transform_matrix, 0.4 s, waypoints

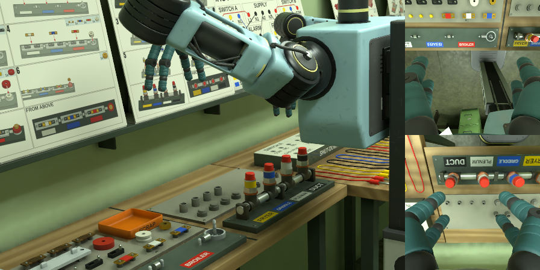R 358 -267 240, 1 0 -100, -1 100 0, 69, tips 19 -43 131, 19 42 131, -19 43 131, -19 -42 131. L 359 202 388, 0 0 -100, 0 -100 0, 112, tips 19 66 131, 19 -66 131, -19 -66 131, -19 66 131. Base. Camera -544 1279 597, 60 -77 -23, -79 -60 -5
right matrix: -1.000 -0.008 0.011 0.358 -0.008 1.000 -0.001 -0.267 -0.011 -0.001 -1.000 0.240; gripper: 0.069; thumb: 0.019 -0.043 0.131; index: 0.019 0.042 0.131; middle: -0.019 0.043 0.131; ring: -0.019 -0.042 0.131
left matrix: 1.000 0.002 -0.002 0.359 0.002 -1.000 0.000 0.202 -0.002 0.000 -1.000 0.388; gripper: 0.112; thumb: 0.019 0.066 0.131; index: 0.019 -0.066 0.131; middle: -0.019 -0.066 0.131; ring: -0.019 0.066 0.131
base: 0.000 0.000 0.000

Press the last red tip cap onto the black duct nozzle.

right matrix: -1.000 -0.008 0.004 0.357 -0.008 1.000 0.001 -0.265 -0.004 0.001 -1.000 0.241; gripper: 0.070; thumb: 0.019 -0.042 0.131; index: 0.019 0.043 0.131
left matrix: 1.000 0.002 -0.001 0.359 0.002 -1.000 -0.001 0.202 -0.001 0.001 -1.000 0.388
